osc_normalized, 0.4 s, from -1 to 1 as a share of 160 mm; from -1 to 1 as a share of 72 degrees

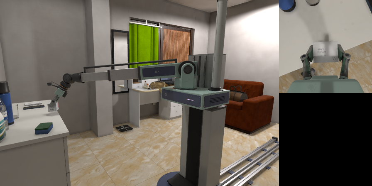R 820 -568 924, 54 -19 -82, -34 -94 0, 65. Base. Camera 923 765 1212, -54 -82 -17, -84 55 0

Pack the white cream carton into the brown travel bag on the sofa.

[-0.396, 0.279, 0.140, 0.005, -0.004, 0.015, -0.30, 0.000, 0.000, 0.000]
